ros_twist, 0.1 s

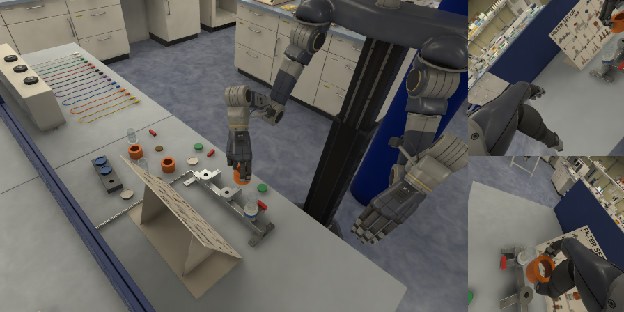R 511 -91 228, -1 -1 -100, 64 77 -1, 51, tips 15 13 124, 24 79 125, 7 79 125, -10 43 55, -22 42 50. L 443 299 292, 0 0 -100, -96 28 0, 96, tips 15 12 123, 21 -106 124, 4 -106 125, -13 -107 122, -28 -104 102. Base. Camera 1007 328 895, -54 -50 -68, -71 70 4

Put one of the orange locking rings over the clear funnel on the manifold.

right_twist: {linear: {x: 0.034, y: 0.169, z: 0.003}, angular: {x: 0.00, y: 0.01, z: 0.41}}
right_gripper: {position: 0.036}
right_thumb: {thumb_x: 0.000, thumb_y: 0.000, thumb_z: 0.000}
right_index: {index_x: 0.000, index_y: 0.000, index_z: 0.000}
right_middle: {middle_x: 0.000, middle_y: 0.000, middle_z: 0.000}
right_ring: {ring_x: 0.000, ring_y: 0.000, ring_z: 0.000}
right_little: {little_x: 0.000, little_y: 0.000, little_z: 0.000}
left_twist: {linear: {x: 0.000, y: 0.000, z: 0.000}, angular: {x: 0.00, y: 0.00, z: 0.00}}
left_gripper: {position: 0.096}
left_thumb: {thumb_x: 0.000, thumb_y: 0.000, thumb_z: 0.000}
left_index: {index_x: 0.000, index_y: 0.000, index_z: 0.000}
left_middle: {middle_x: 0.000, middle_y: 0.000, middle_z: 0.000}
left_ring: {ring_x: 0.000, ring_y: 0.000, ring_z: 0.000}
left_little: {little_x: 0.000, little_y: 0.000, little_z: 0.000}
cmd_vel: {linear: {x: 0.000, y: 0.000}, angular: {z: 0.00}}
